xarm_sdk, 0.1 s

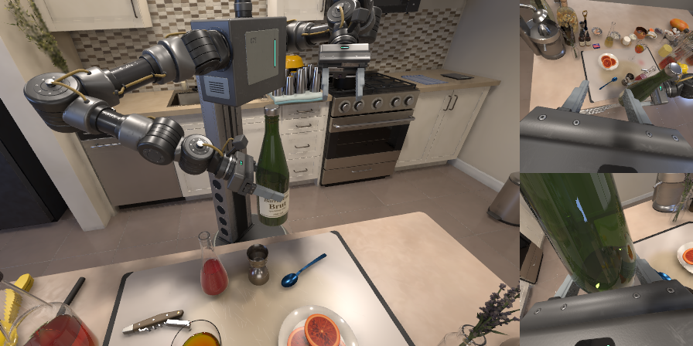R 430 -402 181, 71 52 -47, 59 -81 0, 81. L 519 -265 385, 31 -70 -64, -91 -41 0, 62. Camera 677 -819 535, -49 68 -55, 83 56 -3
right.set_servo_cartesian([429.5, -402.5, 181.2, -179.8, -62.2, 36.0])
right.set_gripper_position(622)
left.set_servo_cartesian([519.3, -265.3, 385.2, -179.9, -49.8, -66.0])
left.set_gripper_position(479)

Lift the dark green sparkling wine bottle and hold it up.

right.set_servo_cartesian([457.9, -376.0, 175.9, -180.5, -62.2, 37.5])
right.set_gripper_position(545)
left.set_servo_cartesian([519.3, -265.9, 384.0, -179.9, -49.9, -66.0])
